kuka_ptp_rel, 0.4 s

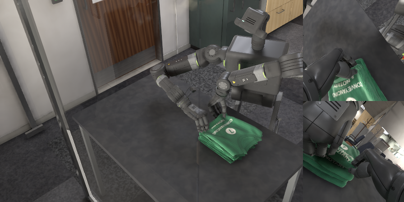R joints 53 62 -43 118 105 -46 -35, 451 -134 85, 15 41 -90, 29 85 44, 1, tips 18 37 125, 21 55 127, 5 52 126, -13 47 122, -27 49 109. L joints 134 -3 -113 106 123 -48 -16, 322 -88 81, 14 40 -91, 27 86 42, 3, tips 10 -33 125, 22 -50 125, 4 -52 126, -13 -48 122, -28 -49 110. Torso joints 176. Base. Camera 1527 226 1152, -67 -41 -62, -46 89 -9

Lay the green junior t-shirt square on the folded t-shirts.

R: PTP_REL {A1 -2.38, A2 1.36, A3 1.68, A4 -0.41, A5 4.11, A6 0.35, A7 -4.98}
R: GRIP(0.0)
L: PTP_REL {A1 -1.89, A2 -1.62, A3 2.34, A4 -1.53, A5 -2.82, A6 -2.95, A7 3.95}
L: GRIP(0.0)
